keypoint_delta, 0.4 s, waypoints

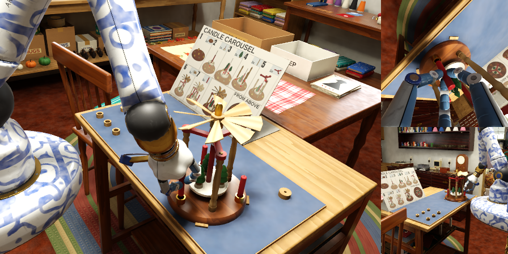R 22 502 586, 27 86 42, 46 -50 73, 9, tips 0 -11 145, 12 7 147, -10 6 147. Base. Camera 606, 4 52 85, 100 -9 0

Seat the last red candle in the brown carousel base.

R500510501505495505496505492t500508497i484493492m516495492 B500500500
